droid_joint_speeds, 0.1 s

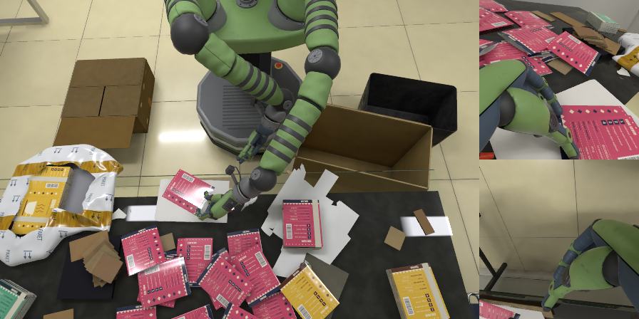R joints -15 75 22 98 76 -78 148, 624 -33 7, 76 -63 -14, -11 9 -99, 12, tips 16 21 147, 15 62 143, 6 35 81. L joints 2 88 36 45 -4 31 -15, 786 -159 18, -32 -64 -70, -90 43 2, 28, tips 16 -10 146, 15 -72 144, 6 -33 80. Torso joints 395. Camera 1098 14 1035, -42 -5 -91, 0 100 -5

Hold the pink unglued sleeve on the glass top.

[0.00, 0.00, 0.00, 0.00, 0.00, 0.00, 0.00, 0.91, 0.000, 0.000, 0.000, 0.000, 0.000, 0.000, 0.000, 0.000, 0.000, 0.00, 0.05, 0.01, -0.07, 0.00, 0.02, -0.03, 0.76, 0.000, 0.000, 0.000, 0.000, 0.000, 0.000, 0.000, 0.000, 0.000, 0.000]
